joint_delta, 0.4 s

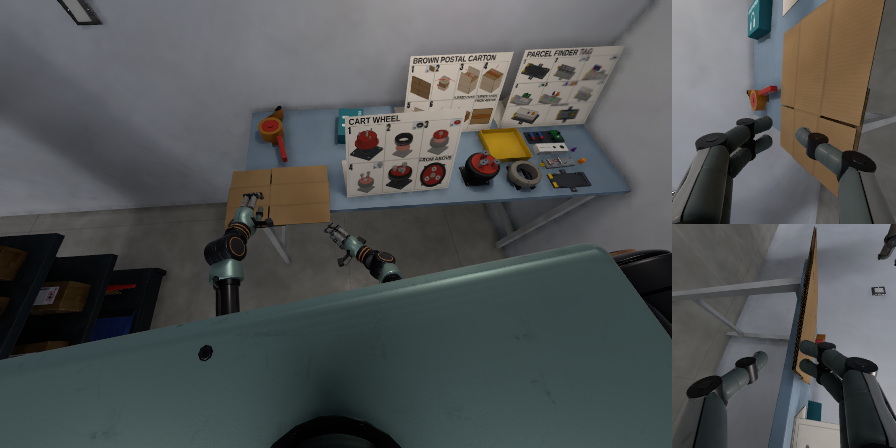R joints -10 -5 62 104 -35 -127, 457 -61 9, 75 57 -34, 27 21 94, 33, tips 0 -26 145, 12 25 146, -12 24 146. L joints -14 -6 105 19 -36 -25, 537 158 163, 83 -22 -52, -52 7 -85, 25, tips 0 21 145, 12 -21 147, -12 -20 147. Torso joints 894. Base. Camera 114 -12 814, 42 -8 -90, -19 -98 0

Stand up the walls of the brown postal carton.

R526498476493502505501t500500500i500500500m500500500 L497500499505504493499t500500500i500500500m500500499
